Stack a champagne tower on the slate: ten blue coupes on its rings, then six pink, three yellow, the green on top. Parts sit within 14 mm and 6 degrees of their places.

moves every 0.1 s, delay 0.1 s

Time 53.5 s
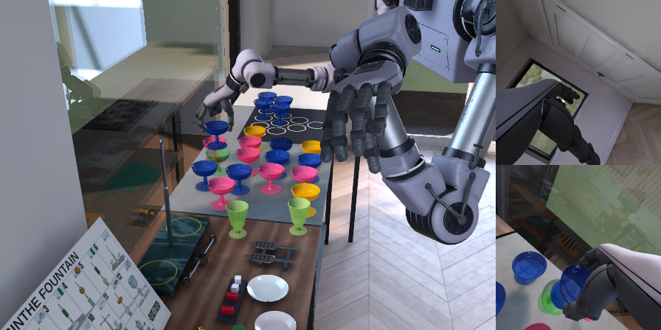C526 R478654632500600500401500511064t515509624i524588625m505588625r488542556l472539551e584612634 L536573401499581442559547565096t515512623i526395624m505394625r484394622l460398603e582618441

R520500555500516500500
R520500555500516500500
R519500555500515500500
R519500555501516500500
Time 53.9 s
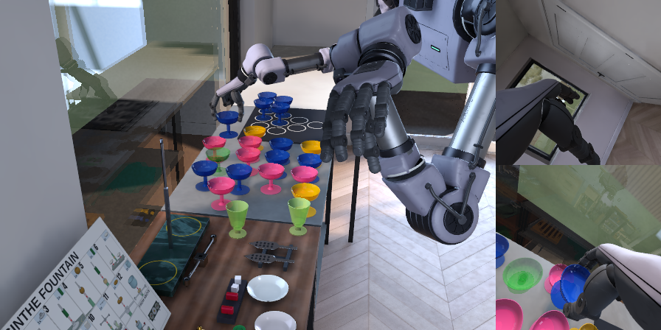C526 R486654655500600500406500533064t515509624i524588625m505588625r488542556l472539551e591597652 L536573401499581442559548565096t515512623i526395624m505394625r484394622l460398603e582618441

R520501555501516500500
R520501554500516500500
R520502556500516500500
R518504554500515500500
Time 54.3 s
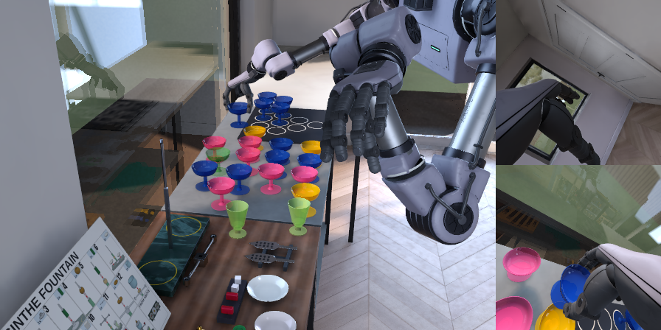C526 R494655678500600500416500554064t515509624i524588625m505588625r488542556l472539551e593579662 L536573401499581442559548565096t515512623i526395624m505394625r484394622l460398603e582618441

R518509553500514500500
R519514553501513500500
R519519552501509500500
R518523548
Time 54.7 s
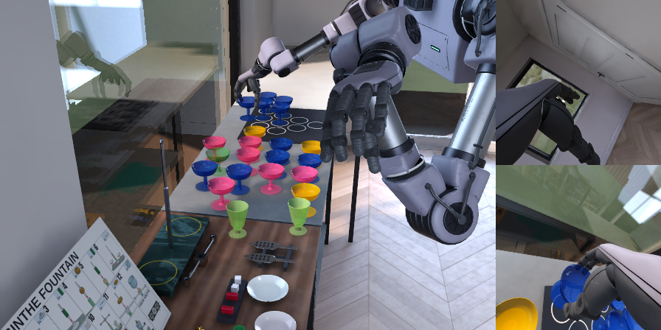C526 R502658701500600500428500570064t515509624i524588625m505588625r488542556l472539551e593576663 L536573401499581442559548565096t515512623i526395624m505394625r484394622l460398603e582618441

R515524543500501500500
R514524537501501500500
R511522526
R509522517t501512500i499493500m500494500r500501500l500501500
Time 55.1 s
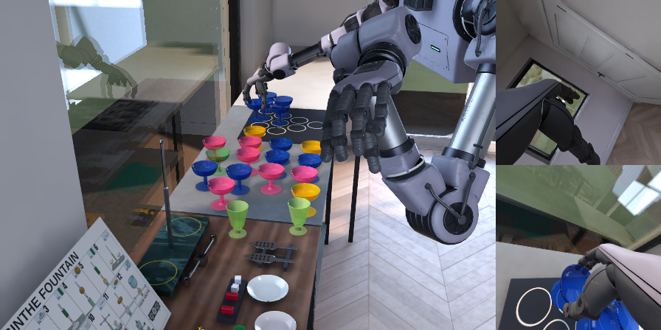C526 R510668721500600500432500573064t515509624i524588625m505588625r488542556l472539551e586590656 L536573401499581442559548565096t515512623i526395624m505394625r484394622l460398603e582618441

R505518509500500500500t500504500i500498500m500498500
R503515504t500499500i500501500m500501500r500499500l500499500
Rr500499500l500499500
R500503500i500501500m500501500
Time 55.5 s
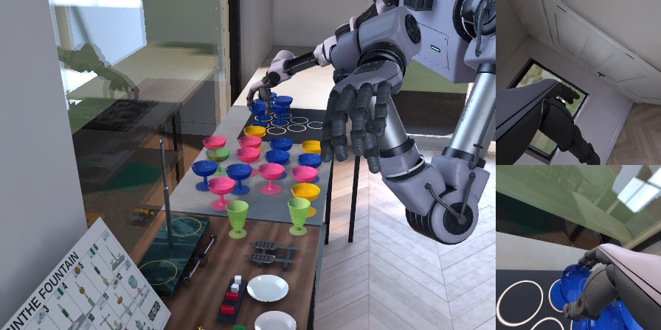C526 R512674724499600499432500573067t515507624i524589625m505589625r488542556l472540551e581593652 L536573401499581442559548565096t515512623i526395624m505394625r484394622l460398603e582618441

Rt500499500i500501500m500501500
Rt500497500i500503500m500503500
Rt500492500i501506500m500506500r500499503l500499502
Rt500491500i501506500m500507500r500499505l500499505
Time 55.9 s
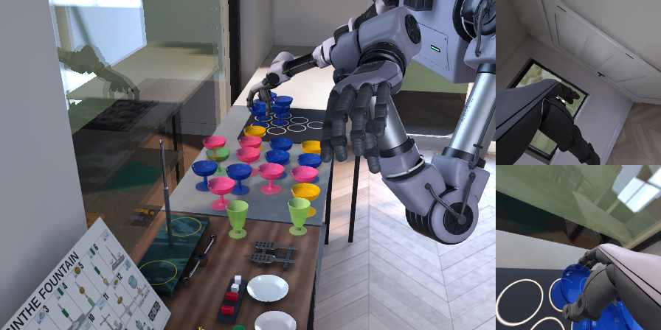C526 R512675724500600500432500573072t515505624i525591625m505592625r488542556l472539551e580594652 L536573401499581442559548565096t515512623i526395624m505394625r484394622l460398603e582618441

Rt500494500m500504500r500499507l500498505
Rm500501500r500499506l500499505
Rm500499500r500500505l500500504
hold
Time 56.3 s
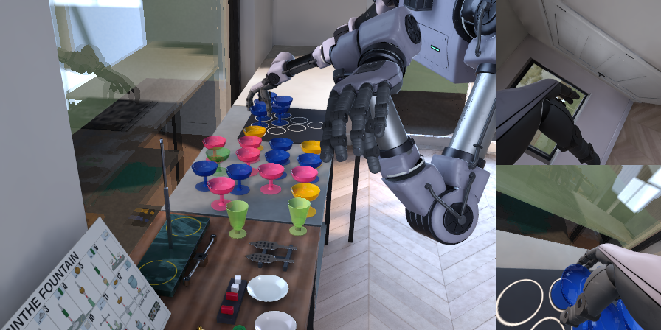C526 R512675724500600500432500573084t514498624i525596625m505597625r489540564l473537557e580594652 L536573401499581442559548565096t515512623i526395624m505394625r484394622l460398603e582618441

hold
R500492500
R500484500
R500475499
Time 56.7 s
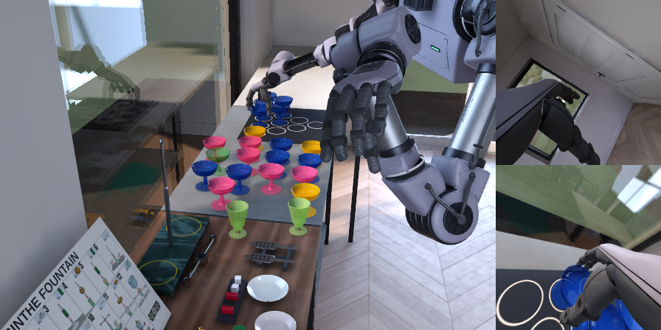C526 R512673724500600500432500573084t514498624i525596625m505596625r489540566l473538559e581593653 L536573400499581442559548565096t515512623i526395624m505394625r484394622l460398603e582618441

R499473493
R496480474500499499500t501498500i500502500m500503500
R494492455
R492500442499499500500m500502500
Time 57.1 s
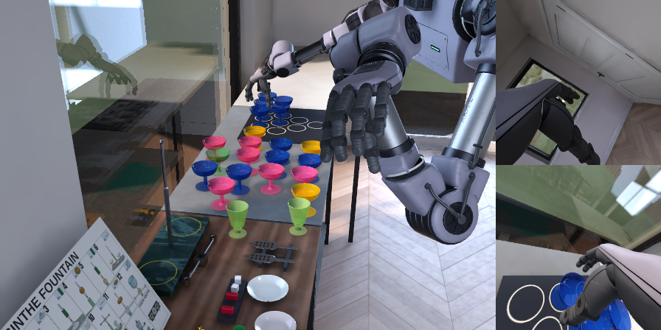C526 R511664718501600501431500572086t515497624i525597625m505597625r489540566l473538559e591583660 L536573401499581442559548565096t515512623i526395624m505394625r484394622l460398603e582618441

R492501440499499501500
R492500440
R492501440499499500500
R492501442499498500500
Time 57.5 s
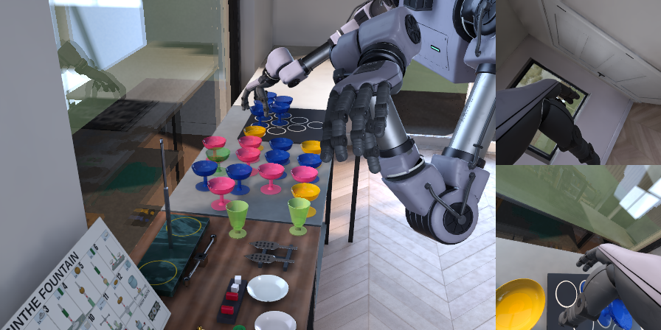C526 R508664693500600501430500572088t515496624i525598625m505599625r489540566l473538559e598579662 L536573401499581442559548565096t515512623i526395624m505394625r484394622l460398603e582618441

R491501440
R492501440
R492501441500499500500
R492501442500498500500
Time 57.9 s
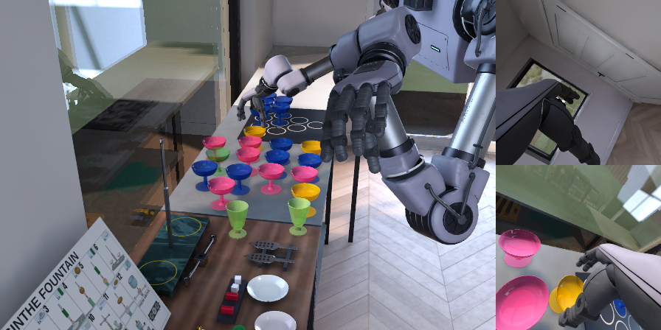C526 R504665668500600500429500571088t515496624i525598625m505599625r489540566l473538559e601591656 L536573401499581442559548565096t515512623i526395624m505394625r484394622l460398603e582618441

R491501440
R491502440
R492502441499499500500
R492502441
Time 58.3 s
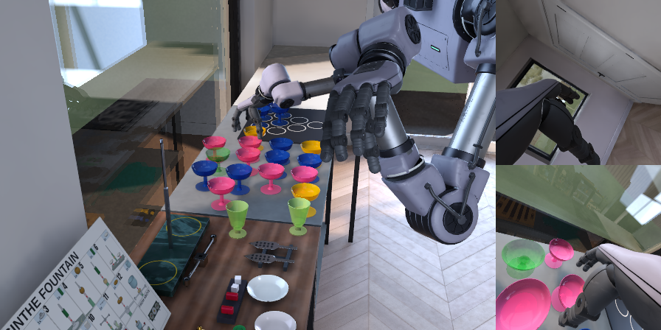C526 R501665644500600500428499569088t515496624i525598625m505599625r489540566l473538559e601611637 L536573401499581442559548565096t515512623i526395624m505394625r484394622l460398603e582618441

R492501440500498499500
R492501440
R492501442500499500500
R492501444500499500500
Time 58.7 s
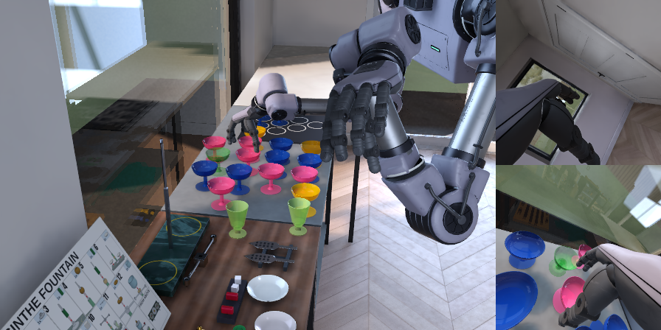C526 R497665620500600500427500568088t515496624i525598625m505599625r489540566l473538559e597626610 L536573401499581442559548565096t515512623i526395624m505394625r484394622l460398603e582618441

R493502447500498500500
R495501459
R496501471
R498500485
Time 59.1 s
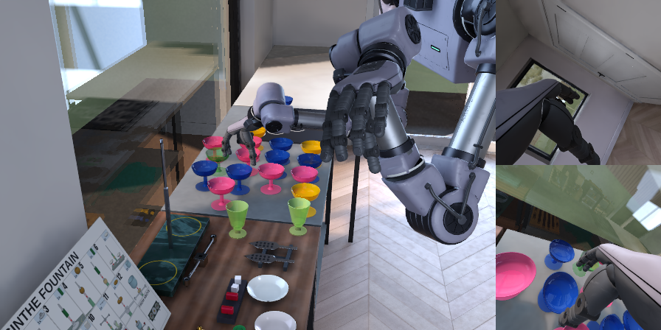C526 R495665600500600501425500567088t515496624i525598625m505599625r489540566l473538559e594630584 L536573400499581442559548565096t515512623i526395624m505394625r484394622l460398603e582618441

R499500495
hold
hold
R500514500499500500500
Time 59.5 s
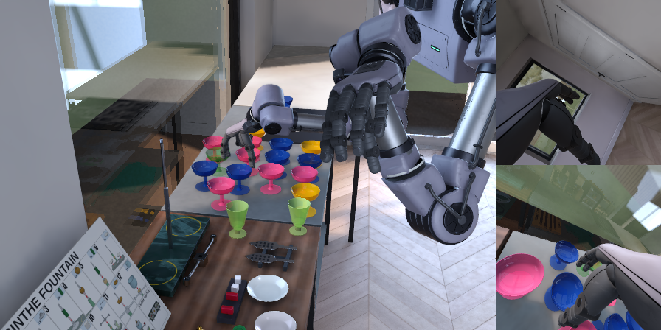C526 R494666597500600501425500567088t515496624i525598625m505599625r489540566l473538559e593630579 L536573401499581442559548565096t515512623i526395624m505394625r484394622l460398603e582618441

R500527500t500504500i500496500m500498500
R501528501t500507500i499493500m500495500
R501518500t500507500i499493500m500495500
R501510500t499507500i499493500m500495500
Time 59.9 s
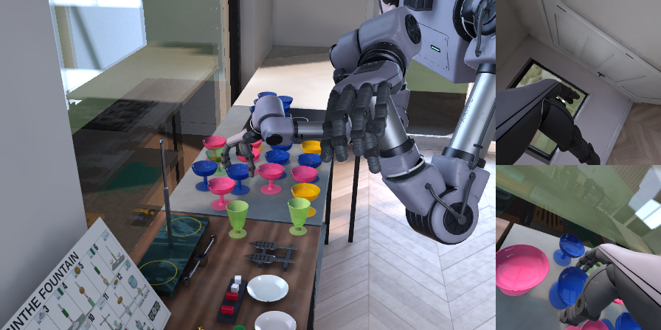C526 R494674597500600500425500567079t516501624i525593625m505595625r489540566l473538559e594630580 L536573401499581442559548565096t515512623i526395624m505394625r484394622l460398603e582618441

Rt499507500i499493500m500495500
Rt500507500i499493500m500495500
Rt500501500i500498500m500495500
Rm500495500
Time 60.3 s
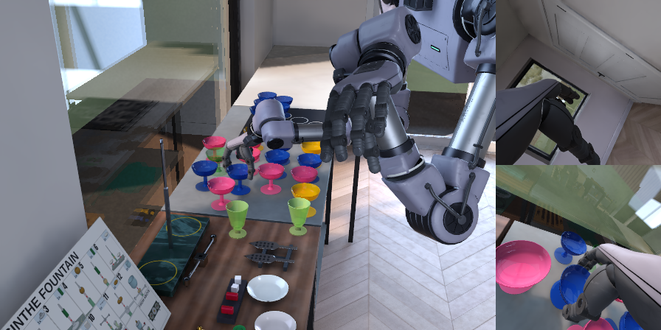C526 R494676597500600500425500567068t515505624i524587625m505588625r489540566l473538559e595630581 L536573401499581442559548565096t515512623i526395624m505394625r484394622l460398603e582618441

Rm500495500
Rt501507501i500497501m500499500
Rt501513501i500494501m500498500r500500498l500500498
Rt501519499i499492500m500495499r500500497
R499498500i499490500m500493499l500500497
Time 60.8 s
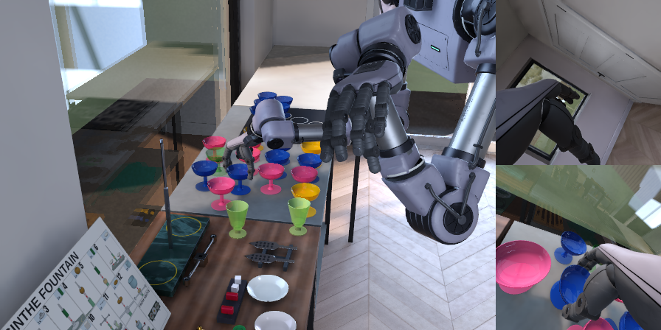C526 R494676597500600500425500567066t515506624i524587625m505588625r489540565l473538559e595630581 L536573401499581442559548565096t515512623i526395624m505394625r484394622l460398603e582618441

R500489500t500515499r500500497
R500478500m500492499r500500497l500500498
R500467500l500500498
R499459500t501514500r500500497l500500498
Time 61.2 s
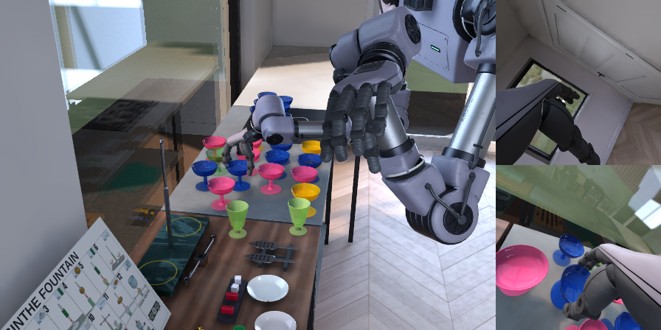C526 R494672597500600500425500567064t514509624i524587625m505588625r489541561l473538556e594630580 L536573401499581442559548565096t515512623i526395624m505394625r484394622l460398603e582618441

R499455500
R500458500r500501497l500501498
R500473500
hold
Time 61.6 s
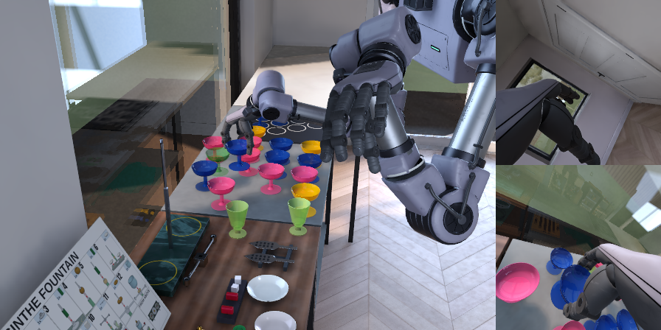C526 R494654597500600500425500567065t514508624i524587625m505588625r488541558l473538554e591630579 L536573401499581442559548565096t515512623i526395624m505394625r484394622l460398603e582618441

R500499500t502515499r500501499l500501498
hold
B499499499
B493497489
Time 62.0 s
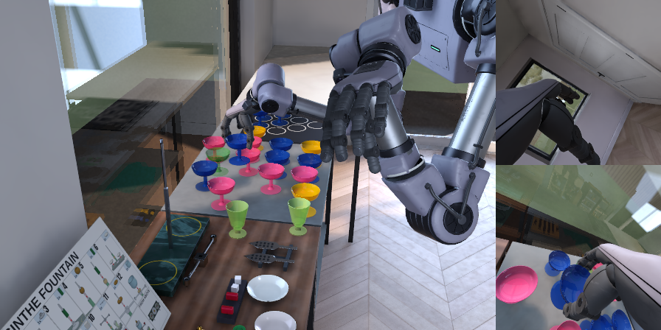C526 R494652597500600500425500567064t515508624i524587625m505588625r488542557l472539551e590630579 L536573401499581442559548565096t515512623i526395624m505394625r484394622l460398603e582618441

B483493472
B474489455
B469487447
B470488449
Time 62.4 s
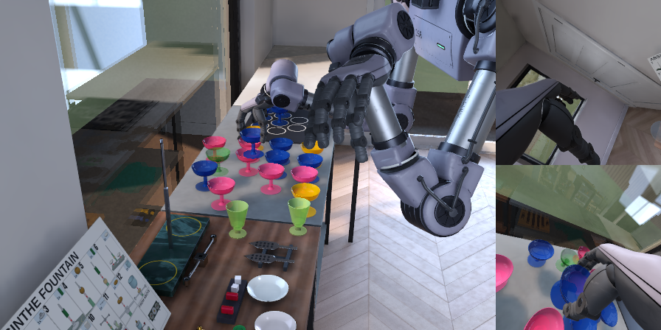C526 R508652612500600500432500573064t515508624i524587625m505588625r488542556l472539551e599630584 L531573412494581442565548560096t515512623i526395624m505394625r484394622l460398603e582618447

B478491463
B490496483
hold
hold
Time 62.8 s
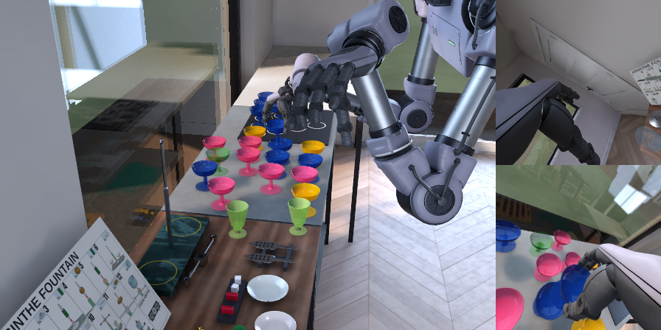C526 R523652626500600500438500579064t515508624i524587625m505588625r488542556l472539551e614630590 L529574425489581443570548554096t515512623i526395624m505394625r484394622l460398603e582618456

hold
hold
hold
R504500514500503500500
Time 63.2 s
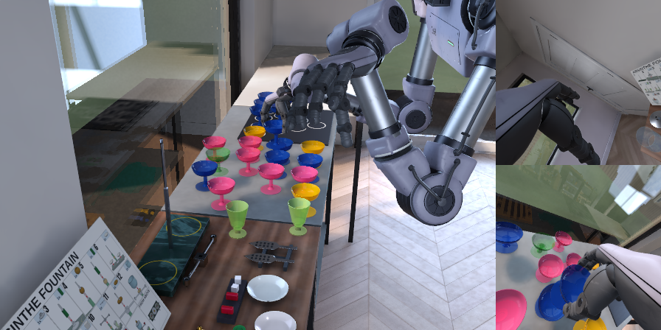C526 R522652625500600500438500579064t515508624i524587625m505588625r488542556l472539551e613630590 L528573424489581443570548554096t515512623i526395624m505394625r484394622l460398603e582618455

R508500529500507500500
R512500544500509500500
R514500550500510500500
R515500555500511500500
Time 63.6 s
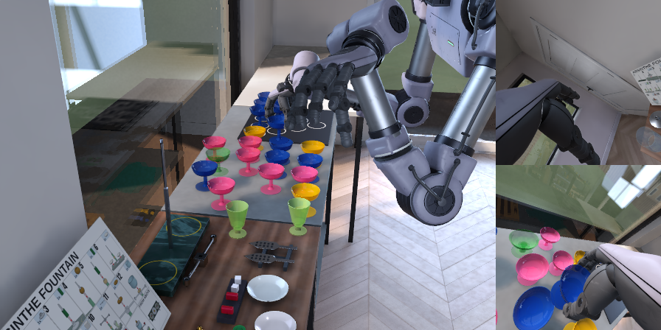C526 R526652638500600500446500584064t515508624i524587625m505588625r488542556l472539551e615630602 L528573424489581443570548554096t515512623i526395624m505394625r484394622l460398603e582618455

R515500557500511500500
R516500557500510500500
R516500557501510500500
R515500555501510500500
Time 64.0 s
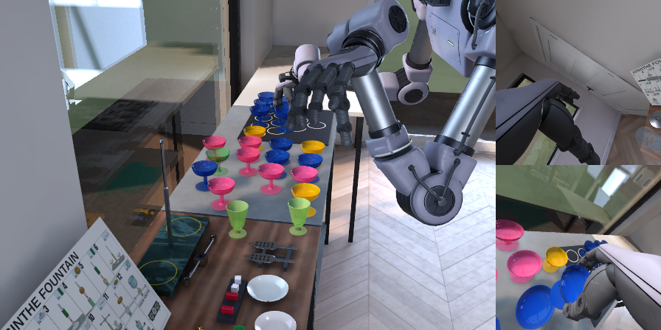C526 R532652661500600499459501591064t515508624i524587625m505588625r488542556l472539551e622622630 L528573424489581443570547554096t515512623i526395624m505394625r484394622l460398603e582618455

R515500556500511500500
R515500556500511500500
R515500556500511500500
R515500555500510500500
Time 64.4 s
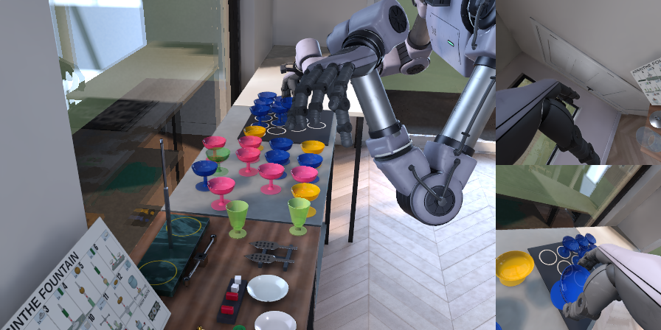C526 R539652685500600499474500597064t515508624i524587625m505588625r488542556l472539551e628606653 L528573424489581443570547554096t515512623i526395624m505394625r484394622l460398603e582618455

R516500556501510500500
R516499556501510500500
R515500555500510500500
R515501555500510500500
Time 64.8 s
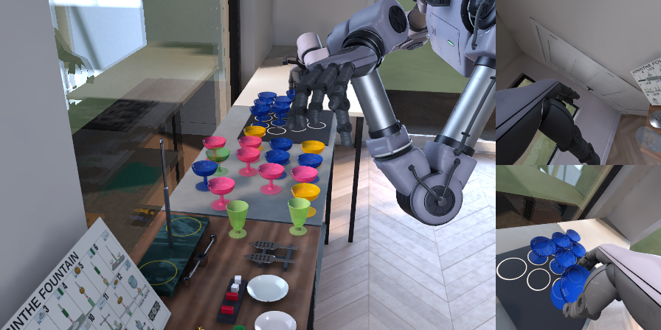C526 R545653708500600499489501599064t515508624i524587625m505588625r488542556l472539551e629590666 L528573424489581443570548554096t515512623i526395624m505394625r484394622l460398603e582618455

R515503555501511500500
R514511553501511500500
R512522545501510500500
R509533531501508500500
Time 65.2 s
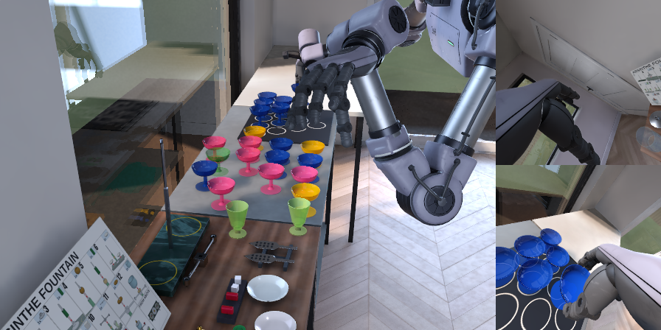C526 R552655731500600499504501600064t515508624i524587625m505588625r488542556l472539551e624588667 L528573424489581443570548554096t515512623i526395624m505394625r484394622l460398603e582618455

R503538517501506500500
R498537507501504499500
R493531501t500511500i500493500m500495500r500501499l500501500
R493522500t500504500i500498500m500498500r500500499
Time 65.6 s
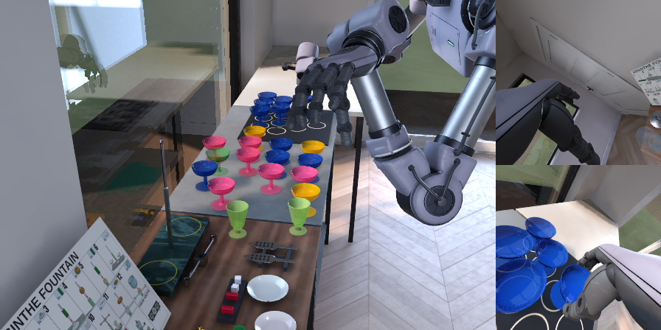C526 R553669738500600499512501599064t515508624i524587625m505588625r488542556l472540551e610599659 L528573424489581443570548554096t515512623i526395624m505394625r484394622l460398603e582618455

R494515499t500499500i500501500m500501500r500499500l500499500
R496507499r500499501l500499500
Ri500501500m500501500r500500501
Rt500499500m500501500
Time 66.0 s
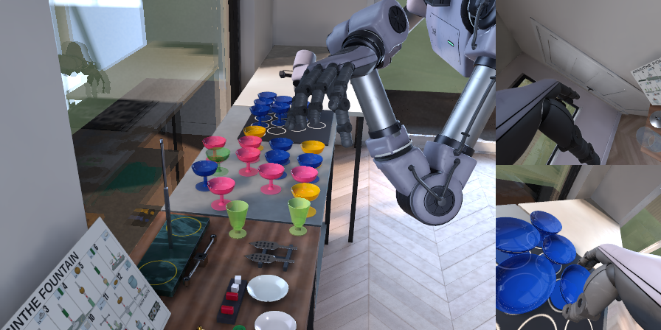C526 R551675738500600500512500599068t515506624i524588625m505589625r488542556l472539551e601602654 L528573424489581443570548554096t515512623i526395624m505394625r484394622l460398603e582618455

Rt500497500i500503500m500503500
Rt500492500i501507500m500506500r500499503l500499502
Rt500491500i501508500m500507500r500499505l500499504
R499500499t500494500i500504500m500504500r500498506l500499506
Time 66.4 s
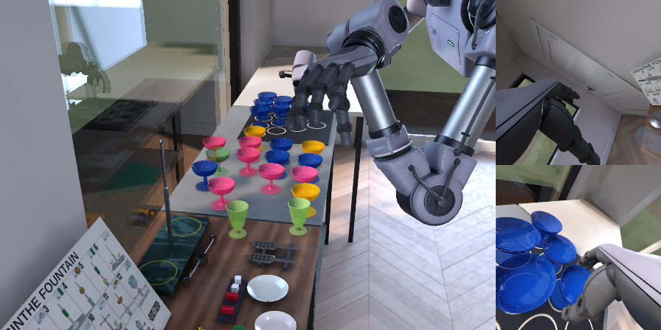C526 R551675738500600500512500599078t515501624i525594625m505594625r488542558l473539552e601602654 L528573424489581443570548554096t515512623i526395624m505394625r484394622l460398603e582618455

R499500498r500499505l500499505
Rt501501500r500499504l500499504
Rr500500503l500500503
hold
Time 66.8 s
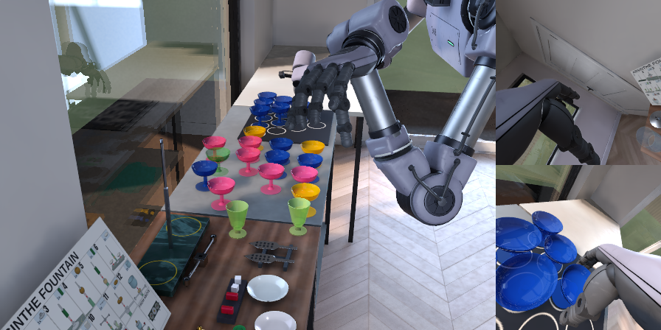C526 R551675737500600500512500599084t515497624i525596625m505596625r489540565l473537558e601602654 L528573424489581443570548554096t515512623i526395624m505394625r484394622l460398603e582618455

hold
R500493500
R500485500
R500476499
R498473493499499500500t500499500i500501500m500501500
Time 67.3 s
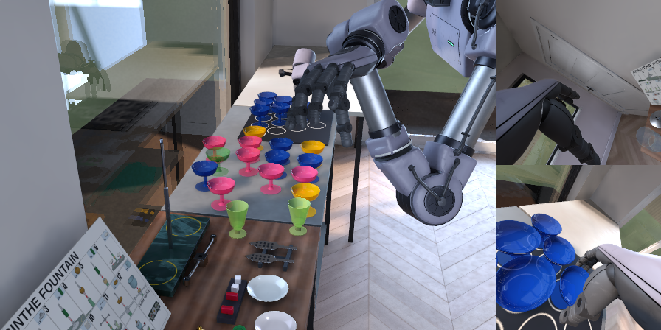C526 R551672737500600500512500599083t515498624i525596625m505596625r489540566l473538559e604602655 L528573424489581443570548554096t515512623i526395624m505394625r484394622l460398603e582618455

R494480477499494500500t500497500i500502500m500502500
R490492459500489500500
R488500449500486500500
R487501447499486500500
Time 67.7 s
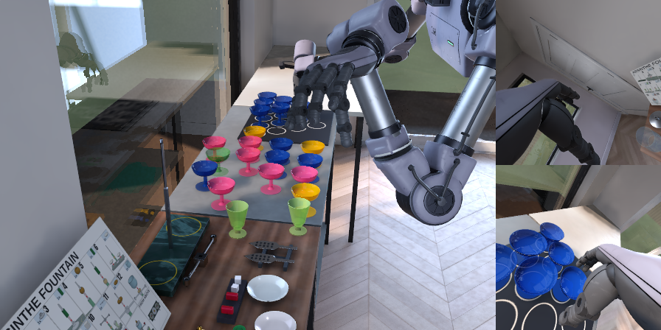C526 R548664729500600501504499600087t515496624i525598625m505598625r489540566l473538559e616599659 L528573424489581443570548554096t515512623i526395624m505394625r484394622l460398603e582618455

R486501447499486500500
R486501445499485500500
R486501445499485500500
R487501447499485500500
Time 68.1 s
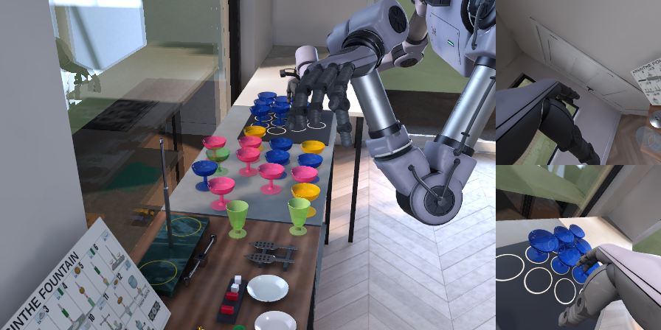C526 R543664706500600501484500599088t515495624i525598625m505598625r489540566l473538559e625603656 L528573424489581443570548554096t515512623i526395624m505394625r484394622l460398603e582618455

R487502446499486500500
R487502447499486500500
R486501447500486501500
R486501447500485501500
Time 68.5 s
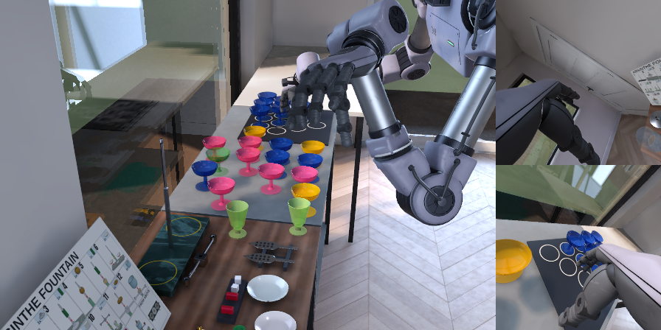C526 R538665684500600500464500593088t515495624i525598625m505598625r489540566l473538559e628611648 L528573424489581443570548554096t515512623i526395624m505394625r484394622l460398603e582618456

R487502448499486500500
R487502448499486500500
R487502451500486500500
R489501454500486500500
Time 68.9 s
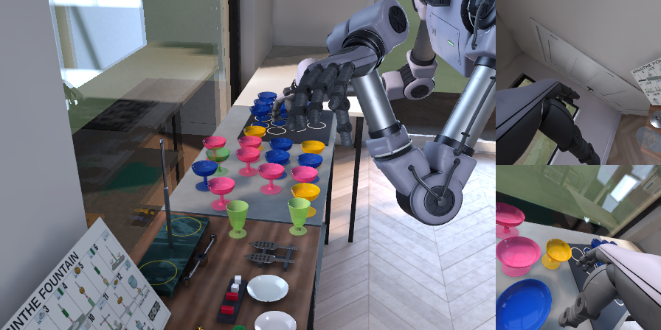C526 R532665663500600500446500584088t515495624i525598625m505598625r489540566l473538559e627621632 L528573424489581443569548554096t515512623i526395624m505394625r484394622l460398603e582618456

R491501465499489500500
R494501475499492500500
R497501487500495500500
R499500496
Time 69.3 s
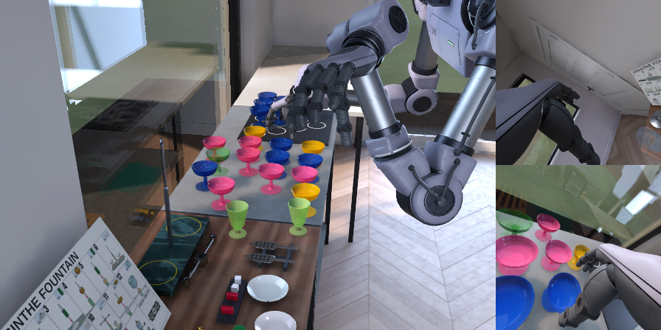C526 R528665647500600500433500574088t515495624i525598625m505598625r489540566l473538559e626626618 L528573424489581443570548554096t515512623i526395624m505394625r484394622l460398603e582618455

hold
hold
R500514500
R500527500t500503500i500498500m500498500
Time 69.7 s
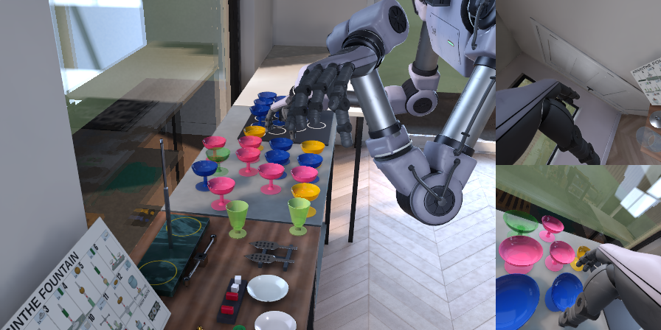C526 R528665646500600500431500573088t515495624i525598625m505598625r489540566l473538559e626627617 L528573424489581443570548554096t515512623i526395624m505394625r484394622l460398603e582618455

R501528499t500506500i499495500m500495500
R500518500t500506500i499495500
R500509501t500506500i500495500m500495500
R500503500t500506500i500495500m500495500
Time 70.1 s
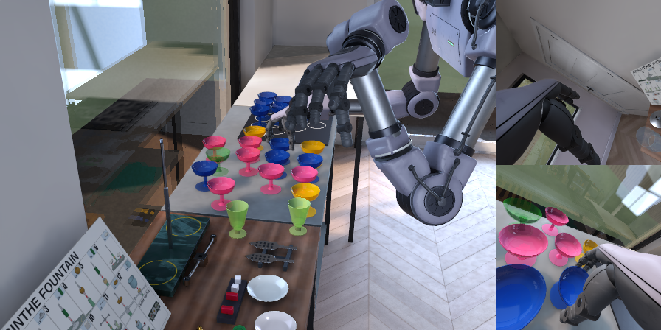C526 R528676646500600500431500573078t515501624i525593625m505594625r489540566l473538559e626627615 L528573424489581443570548554096t515512623i526395624m505394625r484394622l460398603e582618455

Rt500506500i500495500m500495500
Rt500506500i500495500m500495500
Rt500501500i500499500m500499500
Rt500506501i500497501m500498500l500500499
